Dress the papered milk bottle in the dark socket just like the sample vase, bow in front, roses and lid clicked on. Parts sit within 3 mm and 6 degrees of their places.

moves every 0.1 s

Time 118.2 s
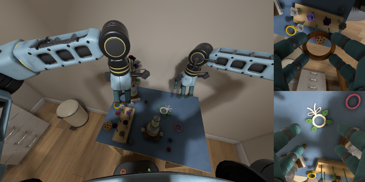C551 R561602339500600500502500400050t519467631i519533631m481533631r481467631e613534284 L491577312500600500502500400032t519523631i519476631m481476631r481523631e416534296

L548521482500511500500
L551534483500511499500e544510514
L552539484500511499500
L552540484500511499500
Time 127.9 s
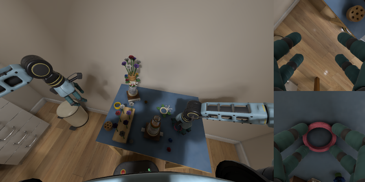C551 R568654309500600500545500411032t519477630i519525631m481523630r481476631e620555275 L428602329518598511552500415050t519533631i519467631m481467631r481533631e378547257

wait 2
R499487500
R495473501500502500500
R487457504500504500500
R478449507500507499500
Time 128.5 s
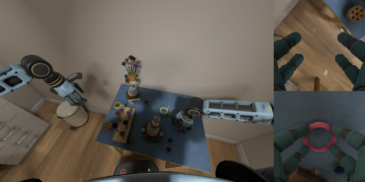C551 R566646310500600500543500410032t519477630i519525631m481523630r481476631e621553274 L428602329518598511552500415050t519533631i519467631m481467631r481533631e378547257

R472444510500509499500e494484514
R469441510500510500500
R468440509499510500500
R467439507499510500500
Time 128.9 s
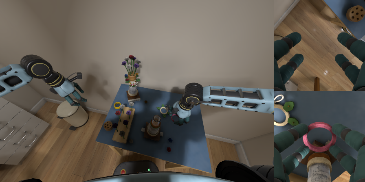C551 R556626314500600501533500405032t519477630i519525631m481523630r481476631e619547278 L428602329518598511552500415050t519533631i519467631m481467631r481533631e378547257

R466440501499510500500
R466441494500510500500
R465443486500510500500e483476519
R465445481500510500500e482473518
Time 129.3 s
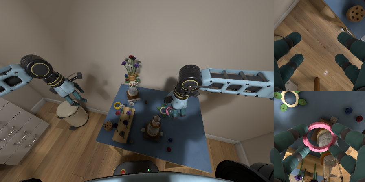C551 R544605313500600501521501402032t519477630i519525631m481523630r481476631e614540285 L428602329518598511552500415050t519533631i519467631m481467631r481533631e378547257

R468454479499509500500
R471466480499508500500
R473487482499508501500
R475507485499507501500
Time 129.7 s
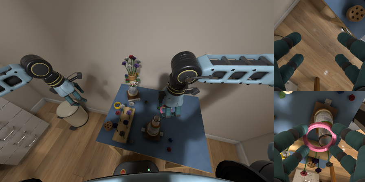C551 R533592306501600500510500401032t519477630i519525631m481523630r481476631e607533291 L428602329518598511552500415050t519533631i519467631m481467631r481533631e378547257

R478522487499507501500
R482526489500505500500
R489519493500504500500
hold
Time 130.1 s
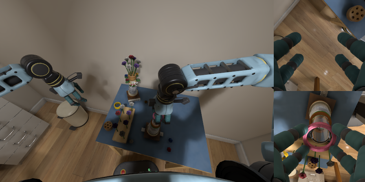C551 R526600303501600500503500400032t519477630i519525631m481523630r481476631e601534297 L428602329518598511552500415050t519533631i519467631m481467631r481533631e378547257

R500502498
hold
hold
hold
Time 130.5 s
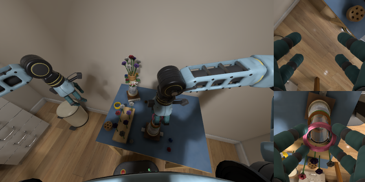C551 R526601302501600500502500400032t519477630i519525631m481523630r481476631e601535297 L428602329519598511552500415050t519533631i519467631m481467631r481533631e378547257

hold
R500504499
R500508499
R500514499
R501517499
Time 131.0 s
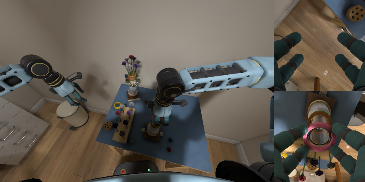C551 R525603302501600499502499400032t519477630i519525631m481523630r481476631e600536298 L428602329519598511552500415050t519533631i519467631m481467631r481533631e378547257

R501523499
R501527499
R500525499e497508504
R501519499
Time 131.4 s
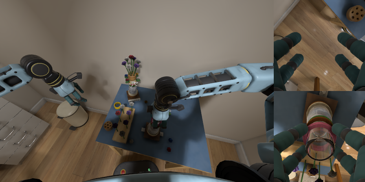C551 R525612303501600499502499400032t519477630i519525631m481523630r481476631e599540299 L428602329519598511552500415050t519533631i519467631m481467631r481533631e378547257

R501511499
hold
hold
hold
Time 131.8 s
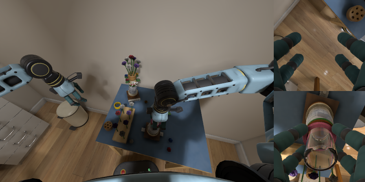C551 R526615303501600500502500400032t519477630i519525631m481523630r481476631e599540299 L428602329519598511552500415050t519533631i519467631m481467631r481533631e378547257

hold
hold
Rt500504499i500492498m500493498r500508498 L509507503499505502500
Rt501500500i500499500m500499500r500499500 L518515508499511503500
Rt500498500i500502500m500502500r500498500 L528524513498517504500
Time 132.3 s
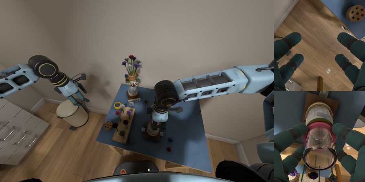C551 R526615303501600500502500400034t519476630i519526631m481525631r481474631e599540299 L431605331517598509545500411050t519533631i519467631m481467631r481533631e380548261

Rt500496500i500504500m500504500r500496500 L533529515498520505500e520505539
Rt499493500i500507500m500508500r500493500 L536530517499522505500
R500497499t499492500i500507500m500508500r500493500 L536531516499522505500
R500485498t500495500i500504500m500505500r500495500 L536531516500523505500
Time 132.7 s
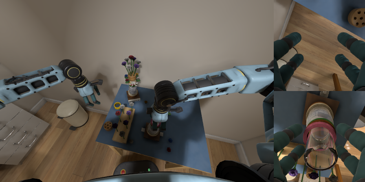C551 R525615302501600500502500400048t518468630i519532631m481532631r481468631e599540299 L443617337513599502520499402050t519533631i519467631m481467631r481533631e387551275

R500472498r500498500 L536531516500523506500
R501462499 L536531516501523506500
R503461501500499500500 L536531516501522506500
R507470506500495499500 L536531516501522505500
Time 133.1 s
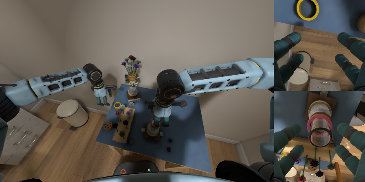C551 R526602303500600500503500400050t519467630i519533631m481533631r481467631e601536297 L456628343505600499492499400050t519533631i519467631m481467631r481533631e400555287

R513481512500491499500 L535530516502522505500
R521490520500487498500 L530526514502519504500e537509520
R528495527500483497500 L523520511502515503500
R532498531501480496500 L513511506501509502500
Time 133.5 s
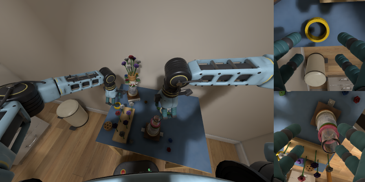C551 R533599310503600500520500402050t519467630i519533631m481533631r481467631e605535293 L466637348500600499471499404050t519533631i519467631m481467631r481533631e413559295

R533500532502479496500t500500501 L506505502501504501500
R533501532502479496500
R533503532502479496500
R534505533503479496500e511503489
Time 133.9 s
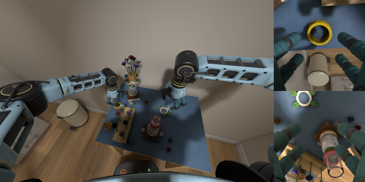C551 R545599322507600503545500411050t519467631i519533631m481533631r481467631e610537289 L467638348500600500469500405050t519533631i519467631m481467631r481533631e415560296

R534506533503479496500e508502491
R534506533503479496500
R532505531503480497500
R527504526503483497500
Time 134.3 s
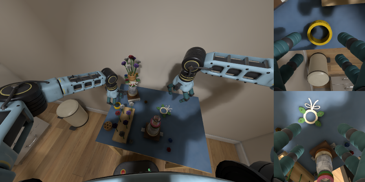C551 R557601334509599507566500424050t519467631i519533631m481533631r481467631e613538285 L466638348500600500469500405050t519533631i519467631m481467631r481533631e415560296

R520503520503487498500
R511502511502492498500
R505500505
hold
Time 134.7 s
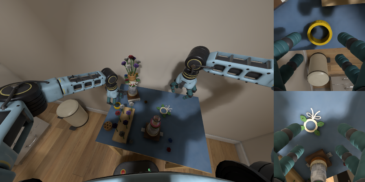C551 R562602339510599510572500431050t519467631i519533631m481533631r481467631e614539284 L466638348500600500469500405050t519533631i519467631m481467631r481533631e415560296

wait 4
R499499498 L499499499
R498499498 L498499499
hold
hold
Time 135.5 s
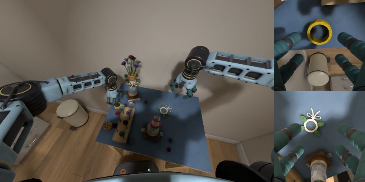C551 R561602338510599510572500431050t519467631i519533631m481533631r481467631e614539284 L466637348500600500469500405050t519533631i519467631m481467631r481533631e415560296

hold
hold
L500511498
L501523498
L501532498
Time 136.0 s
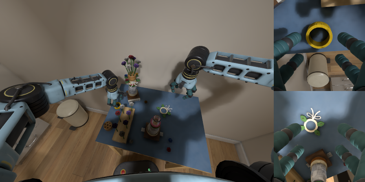C551 R561602338510599510572500431050t519467631i519533631m481533631r481467631e614539284 L466642348500600500469500405050t519533631i519467631m481467631r481533631e416561296

L500533500
L500527499
L500520499
L499510499
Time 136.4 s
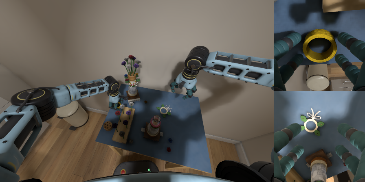C551 R561602338510599510572500431050t519467631i519533631m481533631r481467631e614539284 L467652348500600500469499405050t519533631i519467631m481467631r481533631e419567295

L499504499
hold
hold
Lt500495500i500505500m500505500r500495500
hold
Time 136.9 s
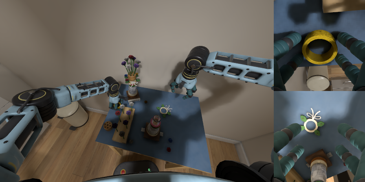C551 R561602338510599510572500431050t519467631i519533631m481533631r481467631e614539284 L466652348500600500469500405048t519532631i519468631m481468631r481533631e419567295

Li500505500m500505500r500495500
Lt500496500i500505500m500505500r500495500
Lt500496500i500505500m500505500r500495500
Lt500496500i500505500m500505500r500495500
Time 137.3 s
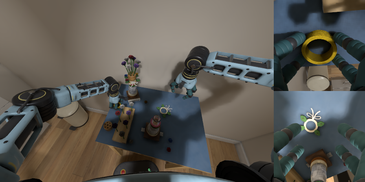C551 R561602338510599510572500431050t519467631i519533631m481533631r481467631e614539284 L466652348500600500469500405037t519526631i519474631m481473631r481527631e419567295

Lt500501500i500505500m500501500r500495500
Lt500498500i500503499m500504499r500497499
Lt500494498i500509497m500510497r500491497
Lt500489497i500515495m500516495r500485495
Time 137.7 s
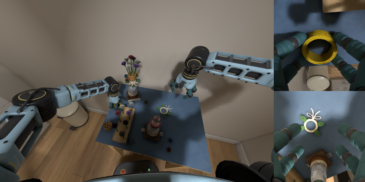C551 R561602338510599510572500431050t519467631i519533631m481533631r481467631e614539284 L466652348500600500469500405034t519526631i519475631m481475631r481525631e419567295

Lt499489497i500516495m500517495r500483495
hold
hold
L500487498500501500500
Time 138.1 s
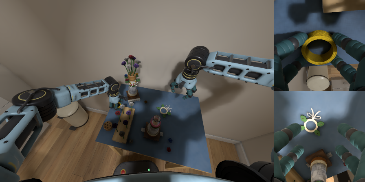C551 R561602338510599510572500431050t519467631i519533631m481533631r481467631e614539284 L466652348500600500469500405032t519525630i519476631m481475631r481524631e419567295

L501473497500502500500
L503457494500507500500e488477501
L505448489500511500500e486472501
L507441486500515500500
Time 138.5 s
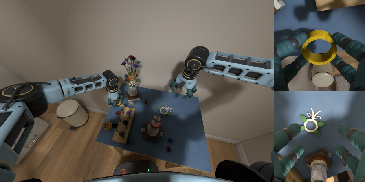C551 R561602338510599510572500431050t519467631i519533631m481533631r481467631e614539284 L468637346500600501460501408032t519525630i519476631m481475631r481524631e415561295

L509440485500517500500
L515442482499518500500
L523446479499518500500
L533455474499518500500
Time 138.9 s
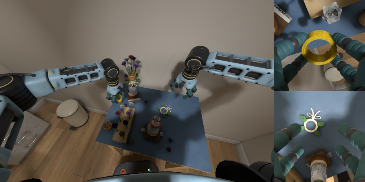C551 R561602338510599510572500431050t519467631i519533631m481533631r481467631e615539284 L474617340500600501442501419032t519525630i519476631m481475631r481524631e412552295

L541464470499518500500e516484508
L547472467499518500500e524486511
L549477467499517500500e528489511
L550479467500517500500e532492511
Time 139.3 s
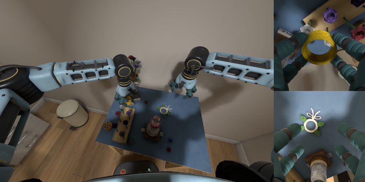C551 R561602338510599510572500431050t519467631i519533631m481533631r481467631e614539284 L490608329500600500425500433032t519525630i519476631m481475631r481524631e419547298

L550479467500517499500e535490510
L550478467500517499500e538491509
L550479467499516499500e539492507
L549479467499516500500
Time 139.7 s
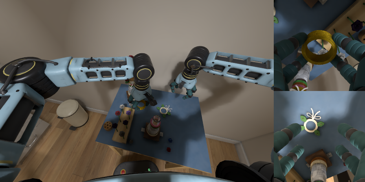C551 R561602338510599510572500431050t519467631i519533631m481533631r481467631e614539284 L509600318500600500413500450032t519525630i519476631m481475631r481523631e432543302

L546481468500515500500
L539488470500514499500
L530496472500512499500
L520506473500511499500
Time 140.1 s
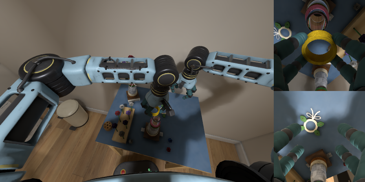C551 R561602339510599510572500431050t519467631i519533631m481533631r481467631e614539284 L522596307500600500406500465032t519525630i519476631m481475631r481523631e444541302

L513511476500509499500
L506510483
R499499499
hold
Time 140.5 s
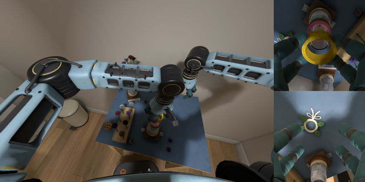C551 R561602339510599510572500431050t519467631i519533631m481533631r481467631e614539284 L525600302501600500404501471032t519525630i519476631m481475631r481523631e448543302

hold
L499503499
L500507498
L500511498
L499514498
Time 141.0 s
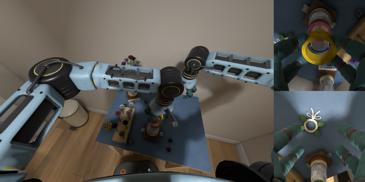C551 R561602339510599510572500431050t519467631i519533631m481533631r481467631e614539284 L525602302501600500404501471032t519525630i519476631m481475631r481523631e448544302

L499519499
L498524499e501508500
L499522499
L499517498
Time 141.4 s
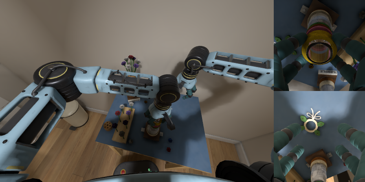C551 R561602339510599510572500431050t519467631i519533631m481533631r481467631e614539284 L525609302500600500404500471032t519525630i519476631m481475631r481523631e448547302

L499510498
L499504499
hold
hold
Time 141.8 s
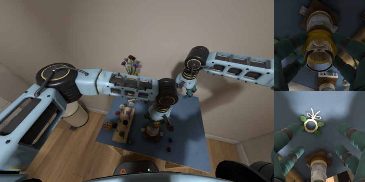C551 R561602339510599510572500431050t519467631i519533631m481533631r481467631e614539284 L525612302501600500404501471032t519525630i519476631m481475631r481523631e449548302

hold
Rt500505500i500495500m500495500r500505500 Lt500495499i500508498m500508498r500492498
Lt500499500i500499500m500499500r500499500
Rt500505500i500495500r500505500 Lt500502500i500498500m500498500r500502500
Rt500502500i500499500m500499500r500501500 Lt500504500i500496500m500496500r500504500
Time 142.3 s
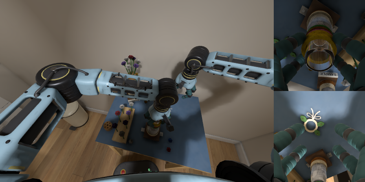C551 R561602339510599510572500431040t519472631i519528631m481528631r481472631e614539284 L525612302501600500404501471036t519526630i519474631m481473631r481525631e449548302

Rt500505499i500493499m500493499r500507499 Lt500508500i500493500m500494500r500508500
Rt500501500i500498500m500498500r500502500 Lt500507500i500493500m500494500r500509500
Rt500504499i500494499m500494499r500506499 Lt500504500i500495500m500496500r500506500
Rt500499500i500501500m500501500r500499500 Li500498500r500502500
hold
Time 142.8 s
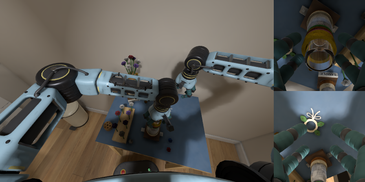C551 R561602339510599510572500431034t519475631i519525630m481525630r481475630e614539284 L525612302501600500404501471050t519533630i519467631m481467631r481533631e449548302

Ri500502501m500502501
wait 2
L499491499
L499477499
R498502496501503500500 L497467499
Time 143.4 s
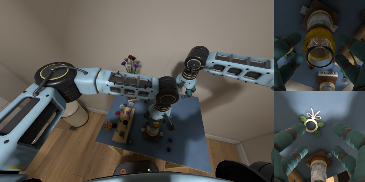C551 R561602339510599510572500431036t519474631i519526631m481526631r481474631e614539284 L525609302501600500404501471050t519533630i519467631m481467631r481533631e448547302

R497506492501508499500 L493466500500499500500
R497510487502514497500 L483473504500497500500
R497513482502518496500 L468481510500493500500
R497513479501521495500 L453487515500489500500e456491498
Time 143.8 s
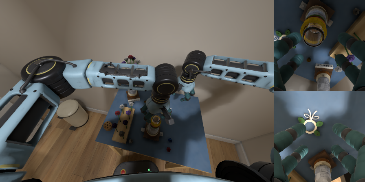C551 R561605335514598511562500421036t519474631i519526631m481526631r481474631e613540285 L520599304501600500405501468050t519533630i519467631m481467631r481533631e442543303

R497510476500522494500 L442490518500487501500
R498508474499523494500 L437493519499485501500
R499507473499522494500e496498505 L435497519499485501500
R500508473499522494500 L435502519500485501500
